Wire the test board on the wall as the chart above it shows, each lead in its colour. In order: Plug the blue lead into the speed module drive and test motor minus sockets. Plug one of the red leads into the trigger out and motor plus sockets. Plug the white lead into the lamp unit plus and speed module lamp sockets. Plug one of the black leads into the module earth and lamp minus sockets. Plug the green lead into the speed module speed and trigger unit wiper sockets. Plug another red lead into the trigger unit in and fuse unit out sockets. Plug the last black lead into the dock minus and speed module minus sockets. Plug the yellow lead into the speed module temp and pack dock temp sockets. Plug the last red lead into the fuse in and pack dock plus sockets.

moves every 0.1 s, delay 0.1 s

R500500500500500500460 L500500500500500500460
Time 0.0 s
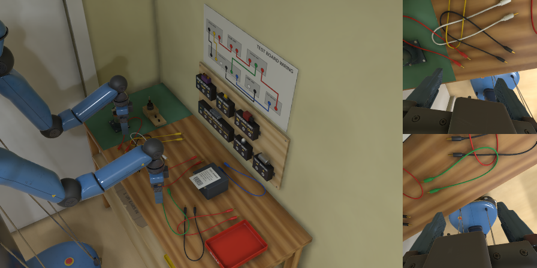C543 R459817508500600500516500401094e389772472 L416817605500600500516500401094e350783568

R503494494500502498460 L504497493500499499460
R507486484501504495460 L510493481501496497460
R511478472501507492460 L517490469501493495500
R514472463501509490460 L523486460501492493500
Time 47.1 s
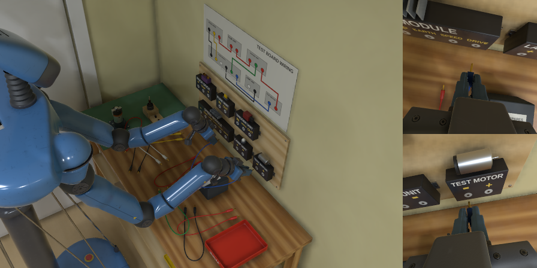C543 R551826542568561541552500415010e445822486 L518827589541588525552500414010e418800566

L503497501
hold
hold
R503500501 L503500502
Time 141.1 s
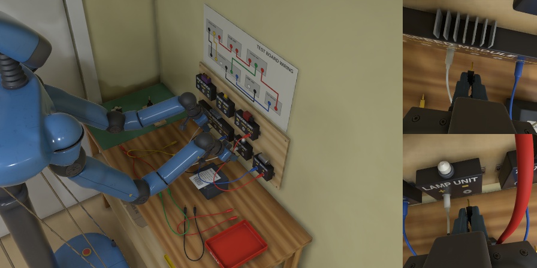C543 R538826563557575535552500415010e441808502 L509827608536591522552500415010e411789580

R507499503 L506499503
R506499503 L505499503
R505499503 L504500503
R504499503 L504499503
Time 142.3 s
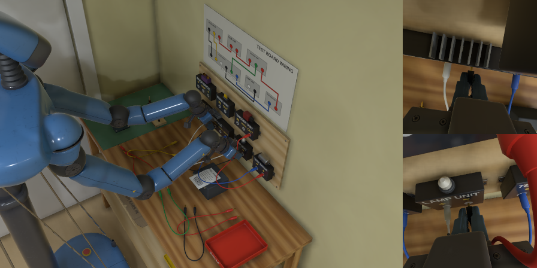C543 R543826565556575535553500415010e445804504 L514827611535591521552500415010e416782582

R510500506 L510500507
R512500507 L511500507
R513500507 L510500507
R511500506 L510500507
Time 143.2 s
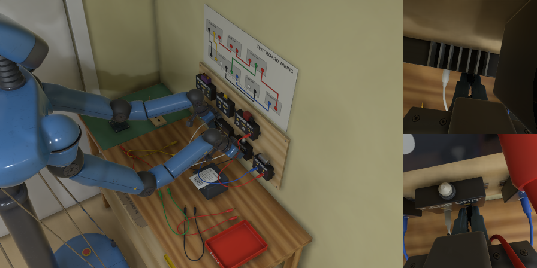C543 R544826566555576534553501415010e448801506 L516827612534592521552500415010e419776583

R505500502 L503500502
R502500500 L500500501
R499500498 L498500500
R499499498 L498500500
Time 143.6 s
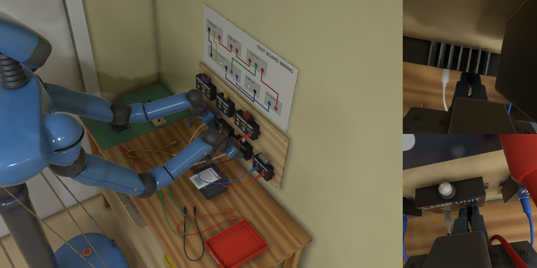C543 R544826566556575535553500415010e446803505 L516827612535591521552500415010e417780583

hold
hold
R499499499500501499512 L498500500500499500512
hold
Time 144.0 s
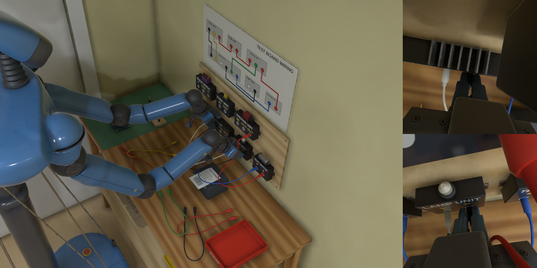C543 R544826566556575535553500415010e446803505 L516827612536591521552500415010e417781583

R499499498500500500500
hold
hold
hold
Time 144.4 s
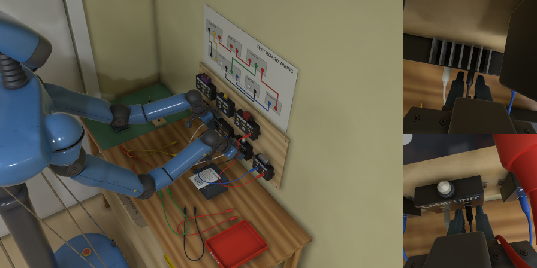C543 R544826566557574535552500415022e445804504 L515827612536591522553500415022e416781582

R497498499 L498498498
R493494496 L494494496
R484491490501500498500 L485491490
R473491483502500496500 L473490482
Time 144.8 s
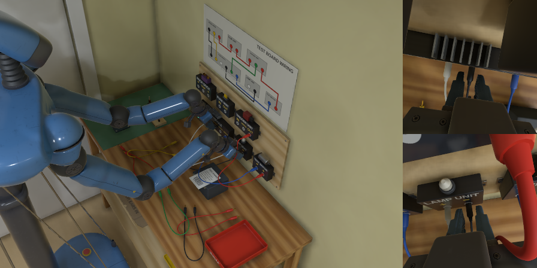C543 R542824565557574535552500415022e444805504 L513825611536591522553500415022e415783582

R464493477503500495500 L463493476
R460494474504500494500 L458496474500498501500
R459496474504500493500 L460502476499495502500
R459497474504500493500 L467508480499492502500
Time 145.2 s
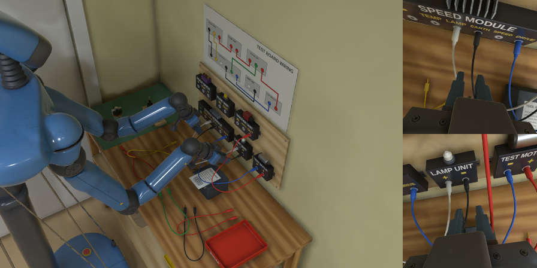C543 R526821555563567539552500415022e430815495 L497823601535591522554500416022e405797577

R459498474505500493500 L477509488499492502500
R458497474505500493500 L488506494499495502500
R458498476504499494500
R457501479503497495500
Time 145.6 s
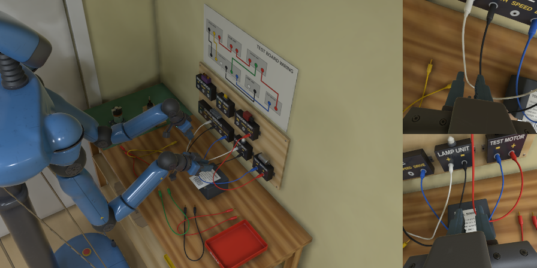C543 R507820544570557543552500415022e409823482 L489826596531592524562500421022e398804573

R458507489502492497500 L500500500
R463514502500487500500
R472517510499486502500
R481515512498488502500
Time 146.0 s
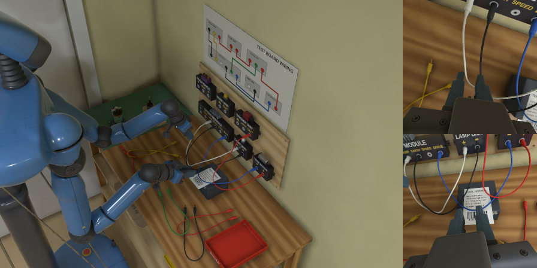C543 R492823540566554552562500421022e392824471 L489826596530592524562500421022e398803573

R489510509498492502500
R495505504
hold
hold
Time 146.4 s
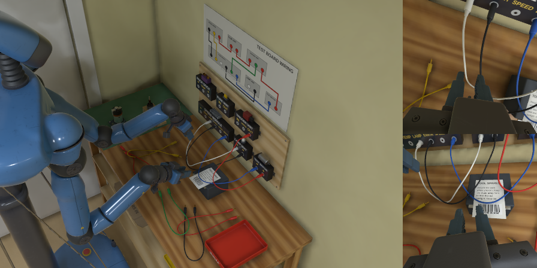C543 R486828544558557558571500429022e390824470 L489826597530592524562500421022e398803573

R500499500
R500498500 L500498500
R500493500e500494500 L500493500e500494500
R500487500e500486500 L500487500e500487500
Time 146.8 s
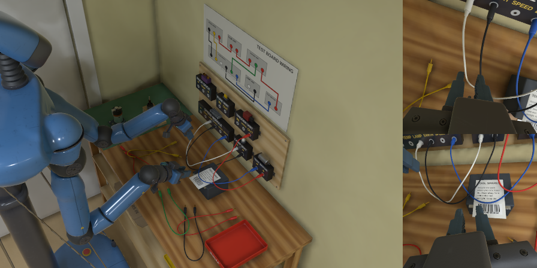C543 R486827544558557558571500429022e390824470 L489825596530592524562500421022e398803573

R500481500e500481500 L500481500e500481500
R499476500e501480501 L499476500e501479500
R500474500e502480501 L499474500e501479500
R500477500e501480501 L500477500e501479500
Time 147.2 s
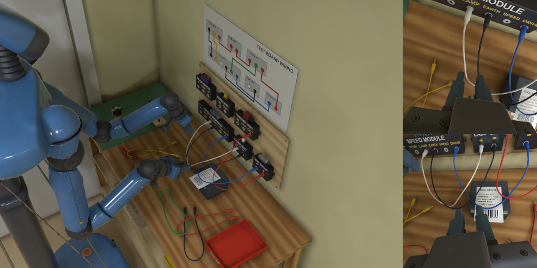C543 R486819544558557558571500429022e390817470 L489818596530592524562500421022e398796573

R500480500e500480500 L500480500e500480500
R500481500e500480500 L500481500e500480500
R500480500e500480500 L500480500e500480500
R500480500e500480500 L500480500e500480500
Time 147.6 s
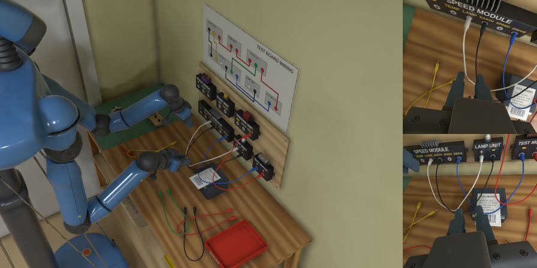C543 R486809544558557558571500429022e391808470 L489807597530592524562500421022e399787573

R500480500e499480500 L500481500e499480500
R500480500e499479500 L500480500e499480500
R500479500e500479500 L500479500e500480500
R499480500e500480500 L500479500e500480500
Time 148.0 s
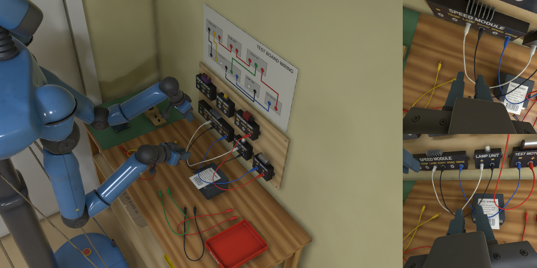C543 R486800544558557558571500429022e391799470 L489798597530592524562500421022e399778573

R499480500e499480500 L499480500e499481500
R500484500e498480499 L499484500e498481500
R500490500e498484499 L500490500e498486500
Re498493499
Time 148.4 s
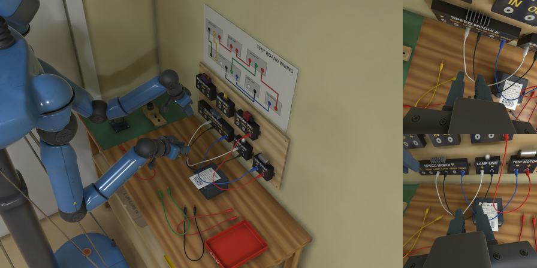C543 R486792544558557558571500429022e390790470 L489790597530592524562500421022e398769573

hold
hold
hold
hold
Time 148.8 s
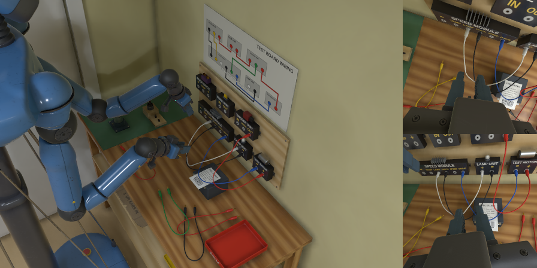C543 R486792544558557558571500429022e390788470 L489790597530592524562500421022e398768573

B500499500
B500492500
R500499499 B500480501
B500467501
B500458501
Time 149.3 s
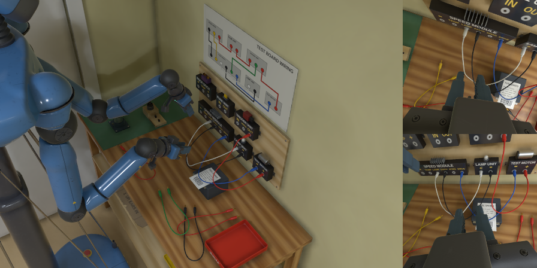C543 R487791542558557558571499429022e392788466 L490790595531592524562499421022e400768570

B500452500
B500450500
B500452501
B500457501
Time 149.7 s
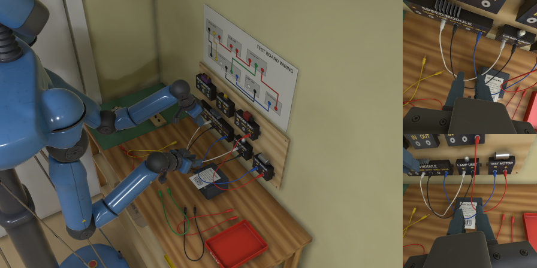C543 R499792523558557558571500429022e402788449 L501790576530592524562500422022e411768553

B500466501
B500476500
L498500502 B500488500
hold
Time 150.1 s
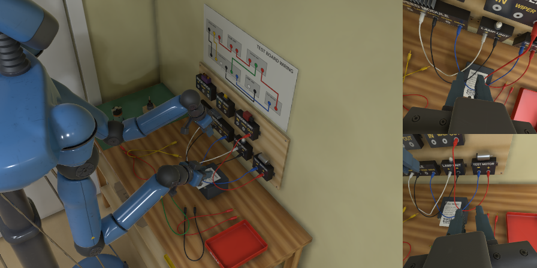C543 R507792510558557559571500430022e411788436 L510790562530592525562501422022e419768539

hold
hold
hold
hold
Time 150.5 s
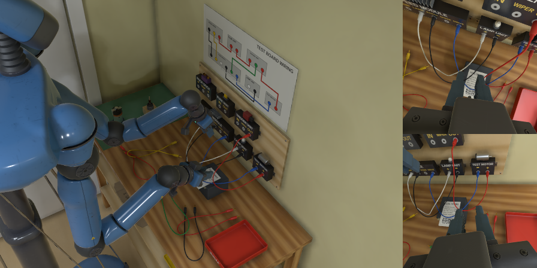C543 R507792511558557558571500430022e411788435 L509790563530592524562500422022e419768539

hold
hold
hold
hold
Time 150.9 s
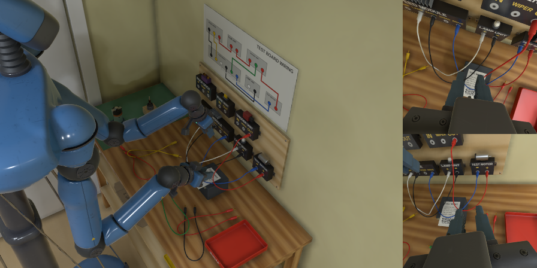C543 R507792510558557558571500430022e411788435 L510790562530592524562500422022e419768539

L498500501
L493505497499496501500
L487510493498491501500
L481515489498487502500
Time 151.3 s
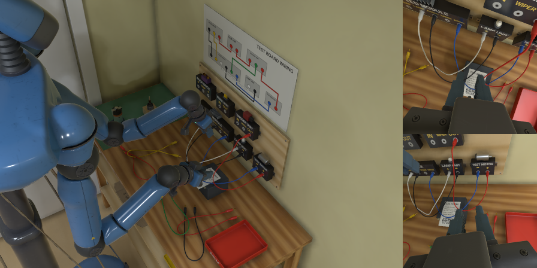C543 R507792510558557558571500430022e411788435 L509790562530592524563500422022e418768538

L475519487497485503500
L473520487497484503500
R499500501 L472520488497483503500
R499501504499498501500 L473520487496483502500
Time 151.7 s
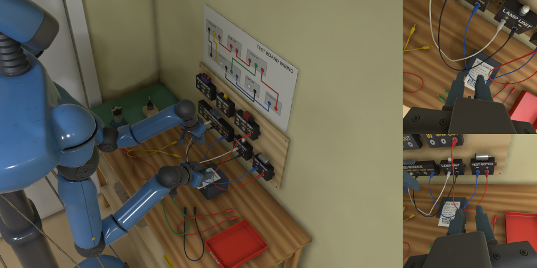C543 R507792510558557558571500430022e411788435 L500797558522594526577500436022e412773536

R499504508497495502500 L473521486496483502500
R499508515495492504500 L474521486496483502500
R498511521494488505500 L474520486496484502500
R497512524493486505500 L474520487496484502500
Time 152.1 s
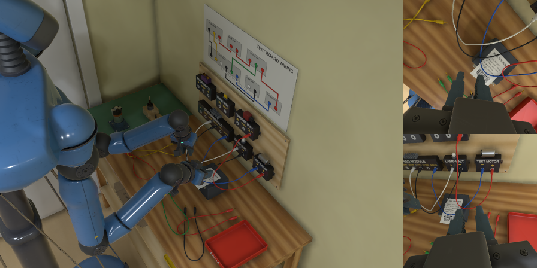C543 R506794514552562560576500435022e415788438 L486808551511596525592500462022e404778533

R496512525492486505500 L474520487495483502500
R496512525491486505500 L474520486495483501500
R496512524491485505500 L474520486496483500500
R496512523491485504500 L474520485496483500500
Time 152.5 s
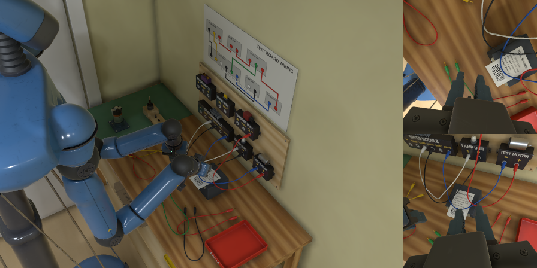C543 R505798523536571561587500450022e426788445 L476816546503598521599500483022e396781532

R497511522491486504500 L474521486496484500500
R498509519492488503500 L475524487498484500500
R498507515494491502500 L476527488501484501500
R498504508496495501500 L481529492507488502500
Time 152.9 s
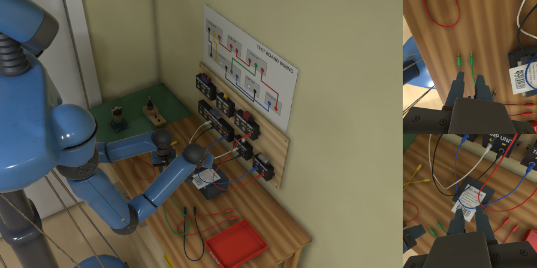C543 R504804534516581556596500472022e437785455 L463827540498599515599500512022e386785531

L487531497512493503500
L493529500515496504500
L497525502516498504500
L499520502514500503500
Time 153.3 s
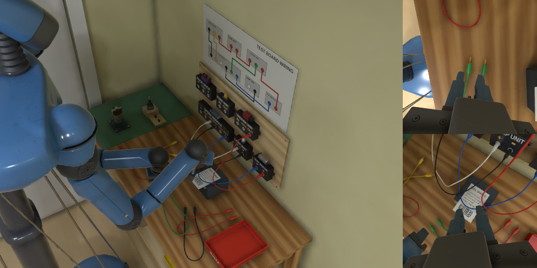C543 R504805536513583554597500476022e439784457 L457840538492595530597501525022e382786529

L500514502510501502500
L500507502505501501500
hold
L500500500500500500500
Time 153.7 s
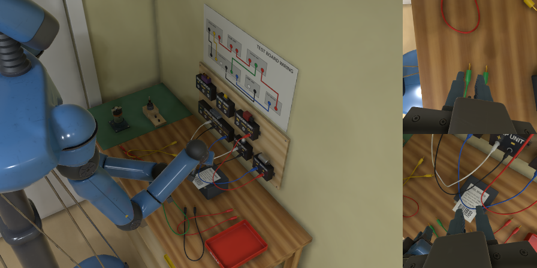C543 R504805536513583554597500476022e439784457 L457846539489589545597500525022e385785527

hold
hold
hold
hold
hold
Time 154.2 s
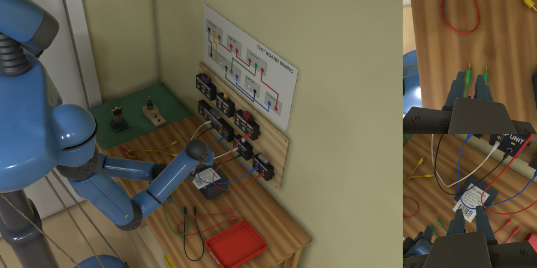C543 R504805536513583554597500476022e439784457 L457846539489589545597500525022e385785527

R500500499 L500500499
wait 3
L500505501504498501500
L499510502508497502500
L499513502508497503500
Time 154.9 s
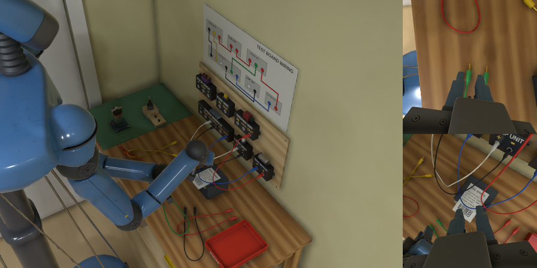C543 R504805536513583554597500476022e439784457 L457848539488587547597500526022e386785526

L499514502506498502500
L500514501503499501500
L500513500
L500510500
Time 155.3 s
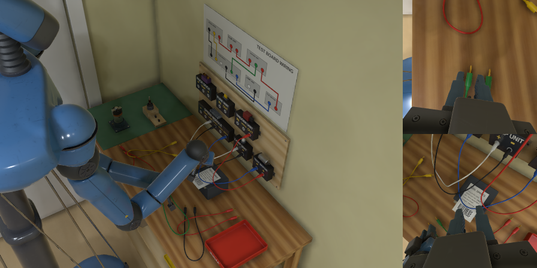C543 R504805536513583554597500476022e439784457 L457854540483582555596500529022e391783525

L500508500
L499505500
hold
hold
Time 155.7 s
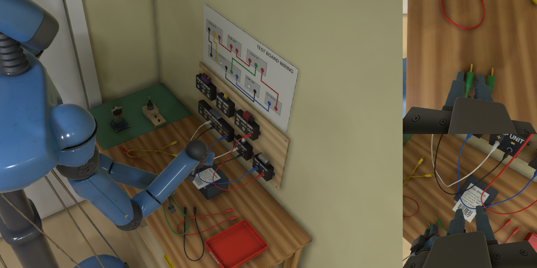C543 R504805536513583554597500476022e439784457 L457857540483582554596500529022e393783524

L500501500500500500478
hold
hold
hold
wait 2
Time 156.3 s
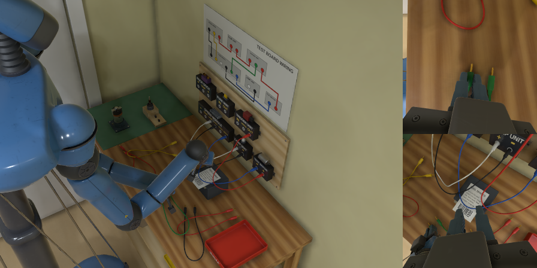C543 R504805536513583554597500476022e439784457 L457857540483582555596500529011e393782524

L500496499498500499500
L500487499494500498500
L500476498490500497500
R500499500 L500467497487500496500
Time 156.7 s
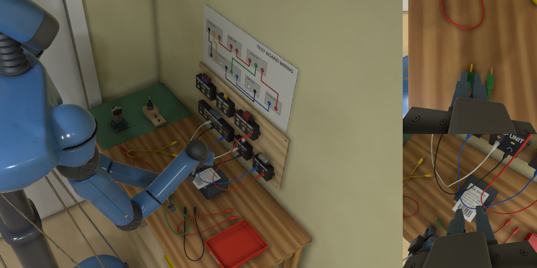C543 R504805536513583554597500476022e439784457 L457855539485585551596500529011e390783525

L500462499485501496500
L499460502486503496500
R497502500500499500500 L496466508490507497500
R492505501500497500500 L493476516497512499500
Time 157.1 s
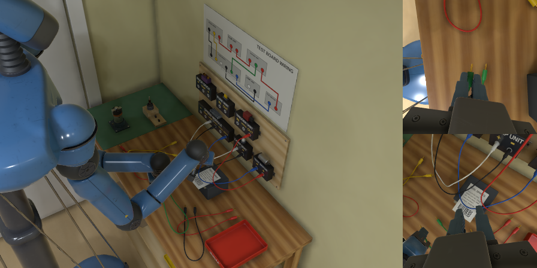C543 R504805536513583554597500476022e439784457 L457841539490593534596500528011e383786529

R482511503500493500500 L491486521503514501500
R469519505500488500500 L491493522507515502500
R460524506500484500500 L491497522508515501500
R458526506500483500500 L491498522509515500500
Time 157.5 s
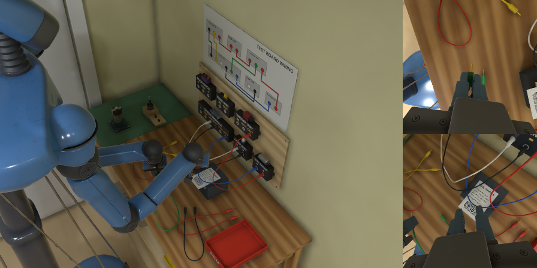C543 R496810538507583555599500487022e435785455 L454832547498594534600500507011e376787531

R458527507500483500500 L491498522509515499500
R458528506500484500500 L492498522509515499500
R462530505500485500500 L492498523509514499500
R468531505500487500500 L492498522509514498500
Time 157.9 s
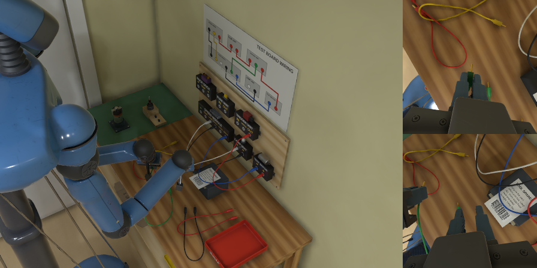C543 R478823541493583555599500512022e428787451 L450831557508589546599500484011e366788531

R475535503500490500500 L494499519507513498500
R484538502501493500500 L495499514506510498500
R492535501 L497499507504505499500
R497528500500499500500 L499499503
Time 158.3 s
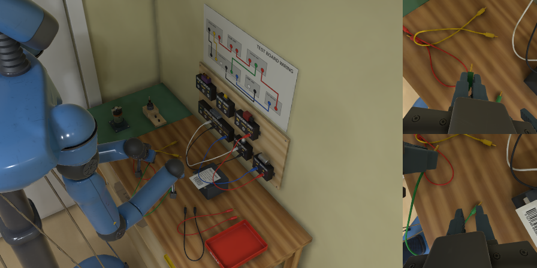C543 R467838543485583553596500528022e426787449 L447830565519583553594500466011e356788531

R500518499 L501499501500500500500
R501508500
hold
R500499500
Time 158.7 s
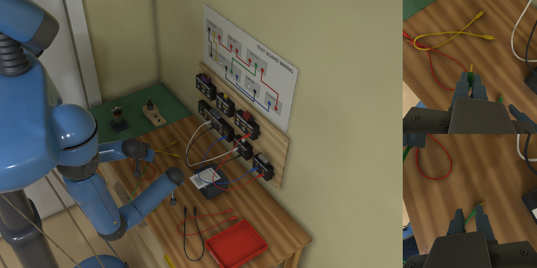C543 R466847543484583553596500529022e426787449 L447830566520582553593500464011e355788531

hold
hold
R500499501500504501500 L503500505500504500500
R501499501500508501500 L506500511500509500500
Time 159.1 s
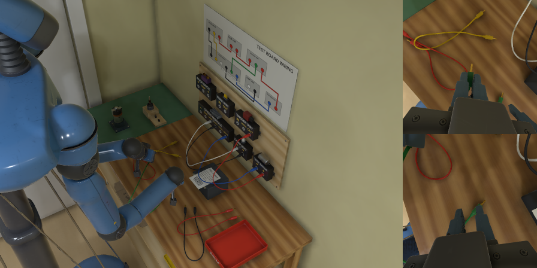C543 R466847543484583553596500529022e426787449 L447830566520582553593500464011e355788531

R501500502500512500500 L507500517500513500500
R501500502500516500500 L509500520500515499500
R501499503501517500500 L509500521501516499500
R501500502501517500500 L508500519501514500500
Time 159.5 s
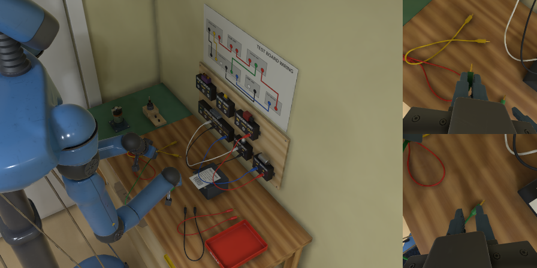C543 R466847543491583555599500515022e423788447 L450830572528582550587500451011e355788530

R501500502500517500500 L506499512500509500500
R502500502500517500500 L503499506500505500500
R502500502501516500500
R501500501501516499500
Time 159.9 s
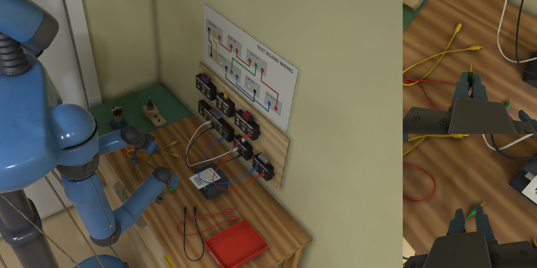C543 R467846544506583556599500488022e421788444 L453830578537582544577500436011e355788529

R501499501500517499500
R501499502500517500500
R501500502501517500500
R501500501501517500500
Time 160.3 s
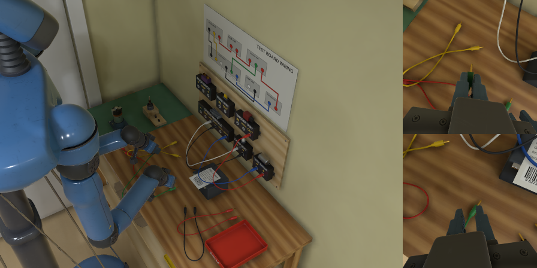C543 R468846545522582552592500461022e420788443 L453830579537582544576500436011e355788529

R501500500500514500500
R501500500500510500500
R501500500500505500500
hold
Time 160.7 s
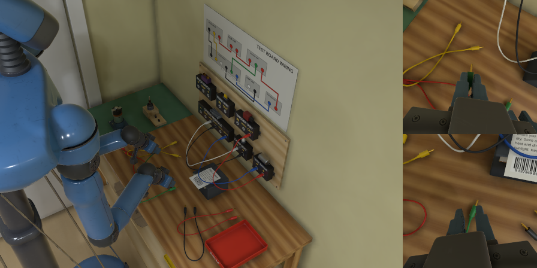C543 R468847545533582547582500443022e420788444 L453830579537582544576500436011e355788529

hold
hold
R500499500500504500500 L505500502500503500500
R500499501500508500500 L509500504500508500500
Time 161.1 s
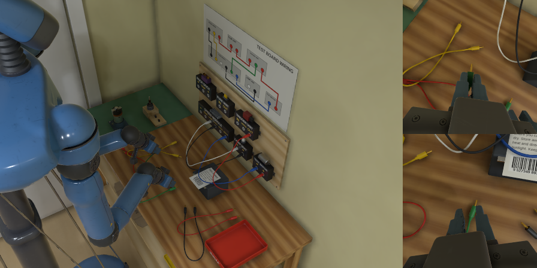C543 R469847545534582546581500441022e420788444 L453830579537582544576500435011e355788529

R501500501500512500500 L513499507500512499500
R502501501500515500500 L517499509500514499500
R501500501500516500500 L517500509500515500500
R501499501500516500500 L516500507500514500500
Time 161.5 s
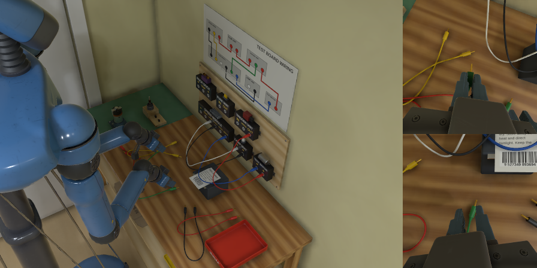C543 R469847546541582540570500428022e420788447 L459830581544582537565500424011e359788530

R501500501500516500500 L510499504500510500500
R501500501500515500500 L505499502500505500500
R501499500500513500500
R501499500500510500500
